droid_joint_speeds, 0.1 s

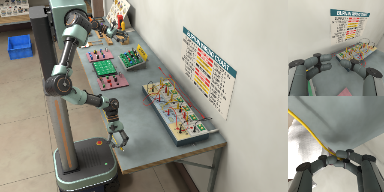R joints -48 43 106 -4 -69 60, 158 -556 48, 0 -59 -81, 88 -38 28, 0, tips 0 -7 128, 12 8 130, -12 0 129. L joints -32 21 139 48 -38 60, 422 147 323, 77 -54 -33, -57 -82 0, 18, tips 0 18 130, 12 -17 130, -12 -17 130. Torso joints 870. Base. Camera -89 -1645 1197, 27 76 -59, 94 -33 0

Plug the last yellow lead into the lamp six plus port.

[-0.21, 0.30, 0.53, 0.12, -0.38, 0.12, 1.00, 0.000, 0.000, 0.000, 0.000, 0.000, 0.000, 0.000, 0.000, 0.000, 0.00, 0.00, 0.00, 0.00, 0.00, 0.01, 0.85, 0.000, 0.000, 0.000, 0.000, 0.000, 0.000, 0.000, 0.000, 0.000, -0.001, 0.000, 0.000, 0.00]
